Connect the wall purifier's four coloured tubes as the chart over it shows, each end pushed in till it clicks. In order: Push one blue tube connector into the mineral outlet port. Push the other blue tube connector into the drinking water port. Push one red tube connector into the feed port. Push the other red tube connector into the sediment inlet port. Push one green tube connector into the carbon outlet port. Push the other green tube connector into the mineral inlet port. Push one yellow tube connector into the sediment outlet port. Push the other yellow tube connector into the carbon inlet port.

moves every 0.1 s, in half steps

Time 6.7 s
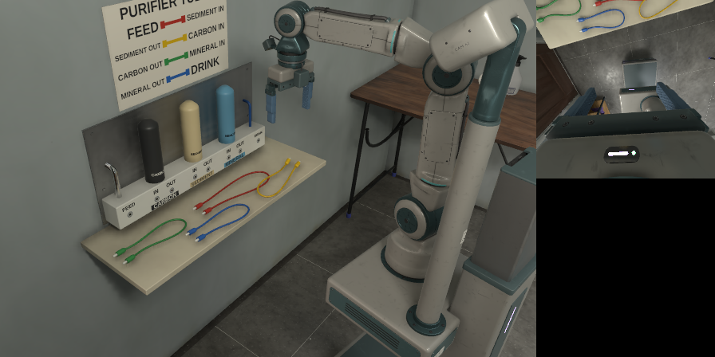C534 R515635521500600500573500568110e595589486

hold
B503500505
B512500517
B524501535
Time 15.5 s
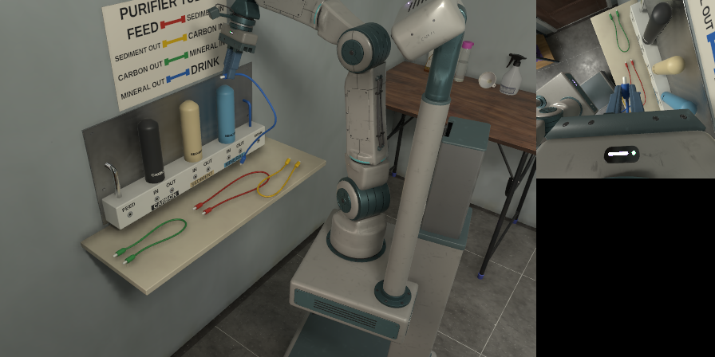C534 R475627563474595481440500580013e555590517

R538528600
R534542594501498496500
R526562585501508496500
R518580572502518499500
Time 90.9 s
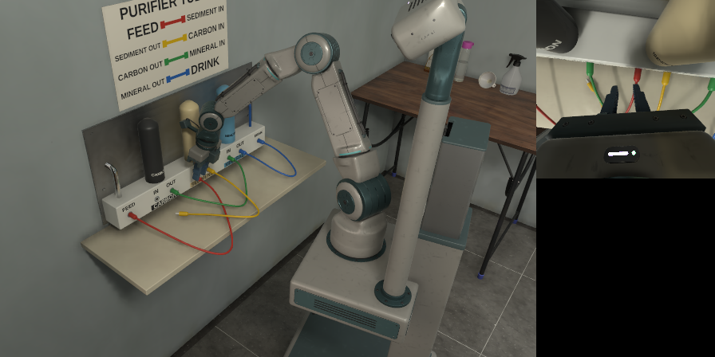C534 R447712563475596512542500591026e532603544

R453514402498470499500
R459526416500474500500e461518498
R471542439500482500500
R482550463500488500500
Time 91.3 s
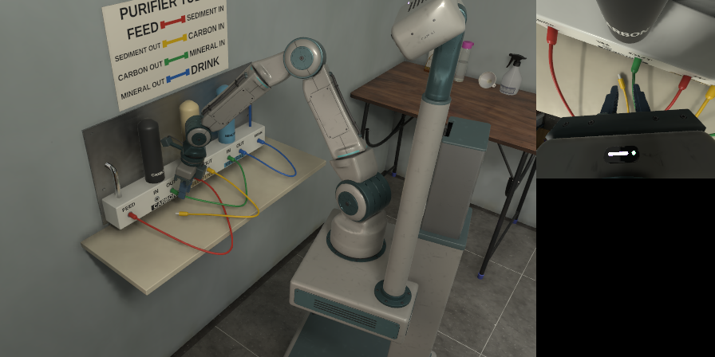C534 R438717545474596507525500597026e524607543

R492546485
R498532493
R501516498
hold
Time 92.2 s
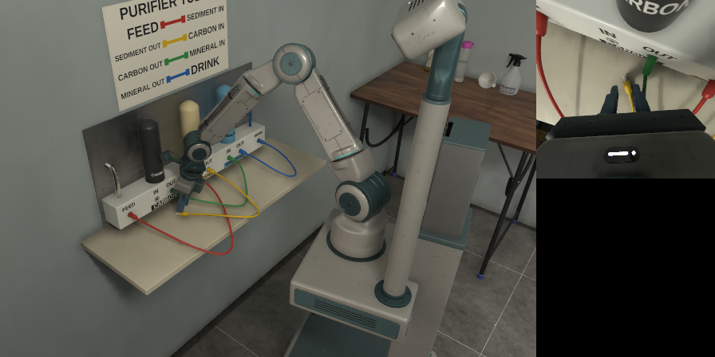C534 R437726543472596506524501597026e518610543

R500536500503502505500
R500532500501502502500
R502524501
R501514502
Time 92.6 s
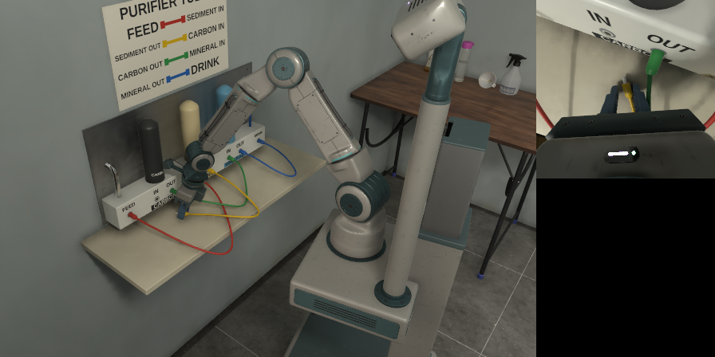C534 R437733543470595508526500597026e514612541

R500506500
hold
hold
R500504500500500500474
hold
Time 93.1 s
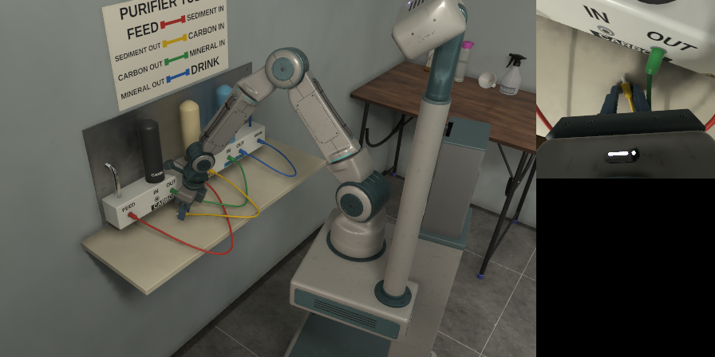C534 R437733543470595508525500597020e514612541

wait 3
R499504502
hold
hold
R499484502500502500500
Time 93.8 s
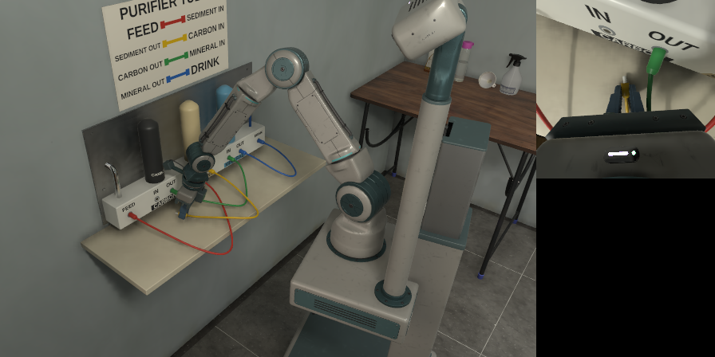C534 R437733543470595508525500597013e514612541

R499462502500506500500
R499436502500518500500
R496426499499532498500
R483440486500540500500e509480463
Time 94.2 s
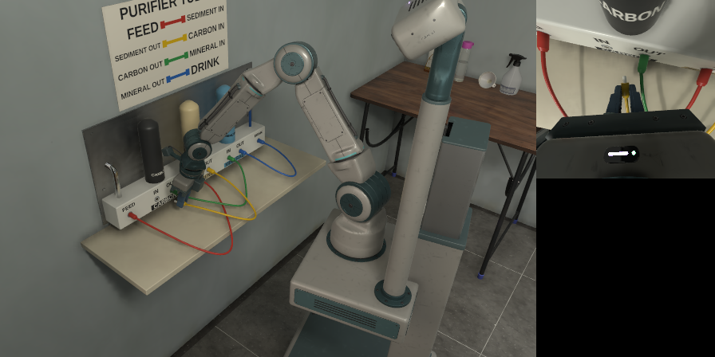C534 R437721543472595512541500591013e519607537

R470466474501542502500
R458494473503536503500
R452508479503526503500
R458514493501514502500
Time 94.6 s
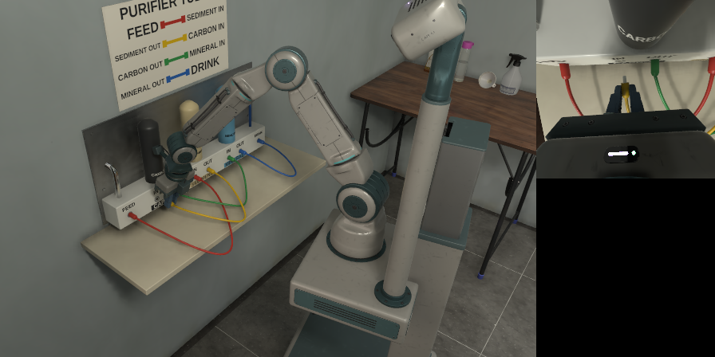C534 R428719538474594520560500580013e513608530

R469510505501506502500
R483504507
hold
R500500500
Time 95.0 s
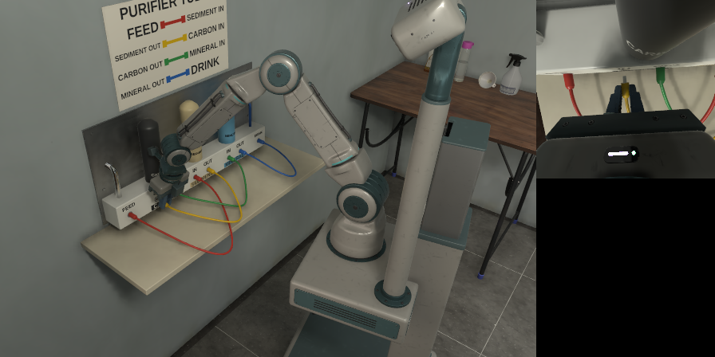C534 R425720539473594520561500579013e510610529

hold
hold
R500500500
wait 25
R497498503500502500500
R494498506
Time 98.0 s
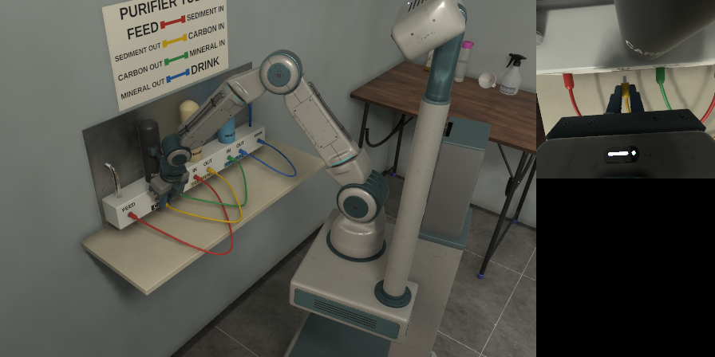C534 R425720539473594521561500579013e510610529

R491498508498502499500
R489500507
R489500507
R491500508
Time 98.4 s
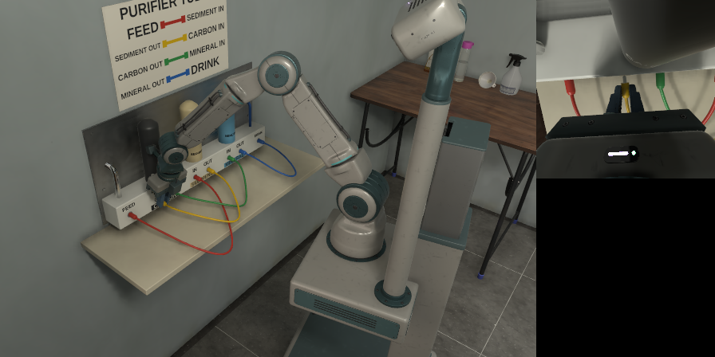C534 R423720541474594520562501579013e509611531

R491500508
R489502507
hold
hold
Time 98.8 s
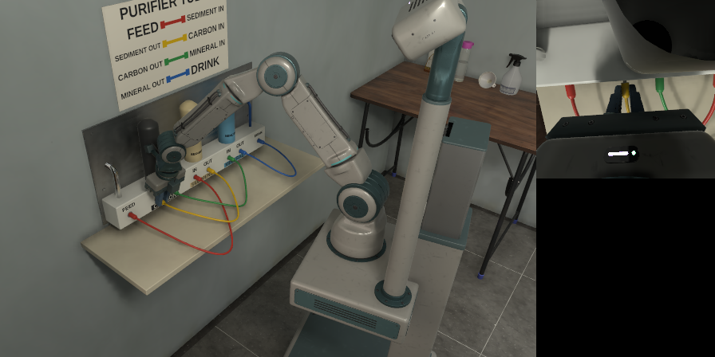C534 R422720542474594520562500578013e508612531

hold
R492502506503500503500
R487502509506500508500
R484502512506500508500
R481502513
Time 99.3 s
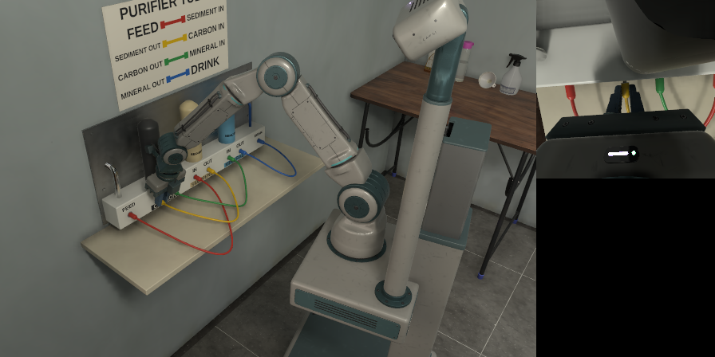C534 R422720542472593522562500578013e508612530

R481500513500500500500
R484500512495500496500
R490500505
R498500501
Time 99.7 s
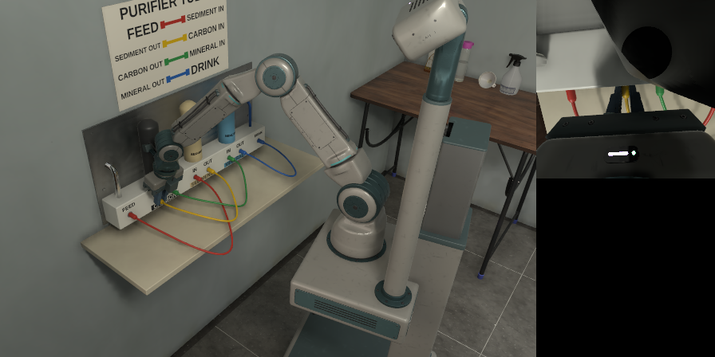C534 R421720543475595520562500578013e507613532

R500502500
R503502497
hold
hold
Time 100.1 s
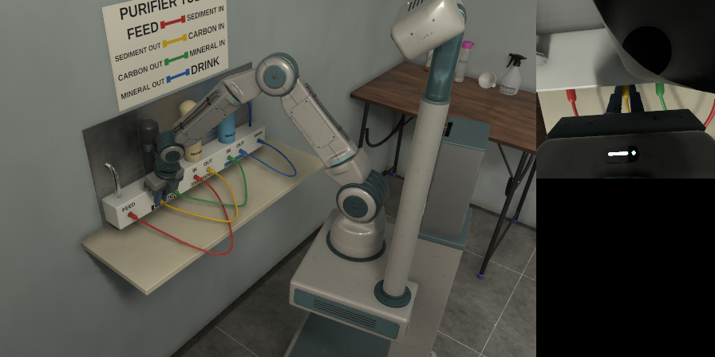C534 R421720543473594520562501578013e508612531

R502500499501500498517
hold
hold
hold
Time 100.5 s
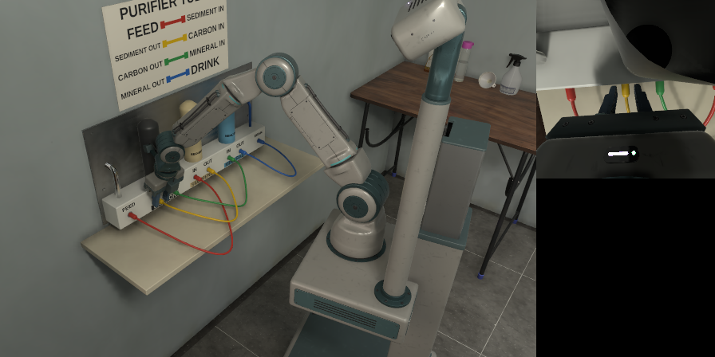C534 R421720542474594521562500578030e507613531

R500498500
R506486495
R511468491500500500505
R522446484
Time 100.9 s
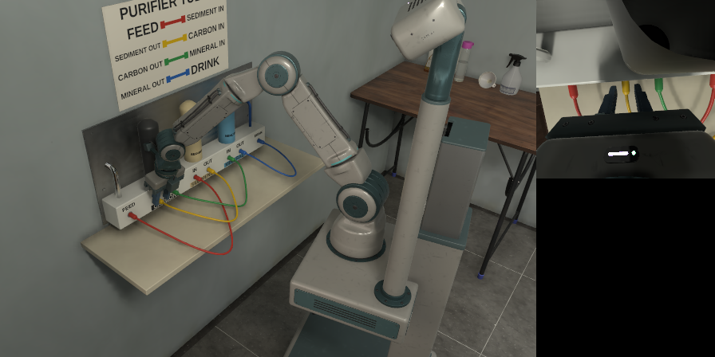C534 R422717541474594521562500578035e509611530

R532432476500500500508
R541426469
R542426465500500500505
R537436469
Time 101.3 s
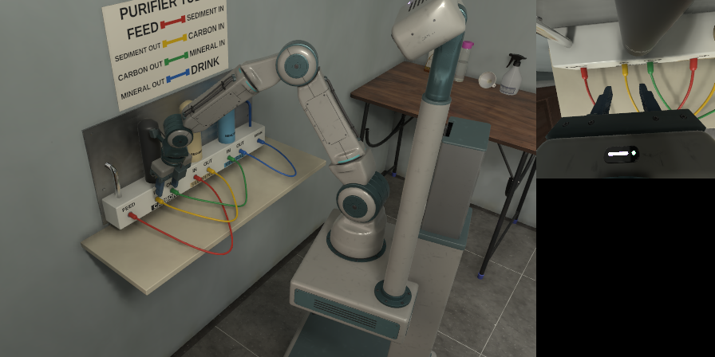C534 R429703536473594521562500578048e521602525

R531448474
R522464484
R516476488e521490498
hold
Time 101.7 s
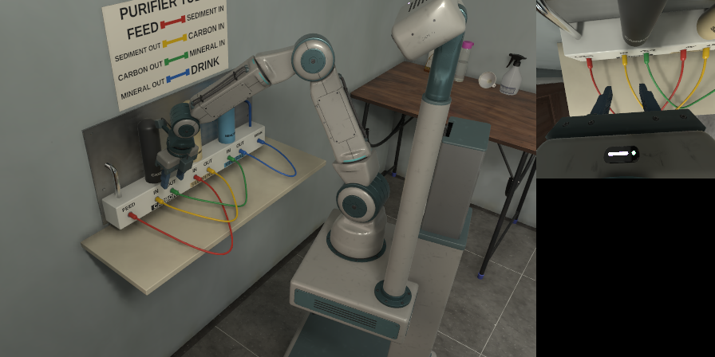C534 R434694531474594521562500578048e528598522

R502496499500500500503
hold
hold
hold
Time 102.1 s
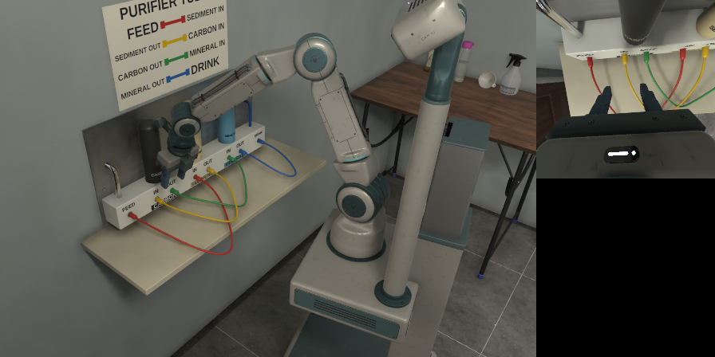C534 R435694531474594521562500578051e528598522

hold
hold
hold
hold
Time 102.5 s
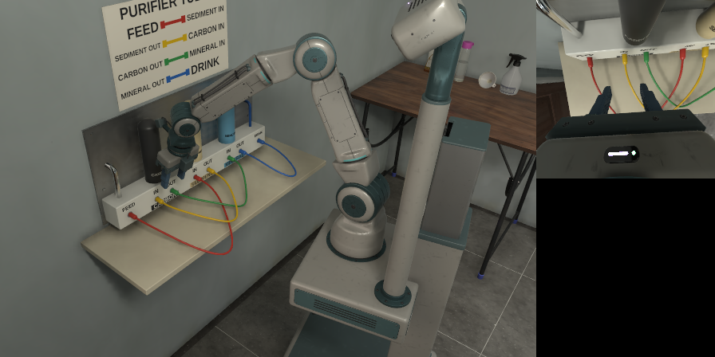C534 R435694531474594521562500578051e528598522

hold
hold
hold
hold
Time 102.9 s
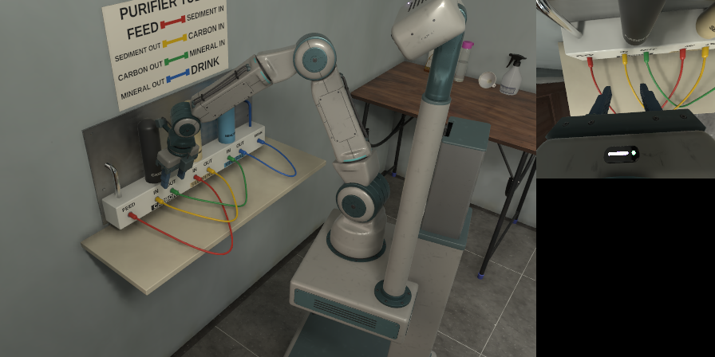C534 R435694531474594521562500578051e528598522

done
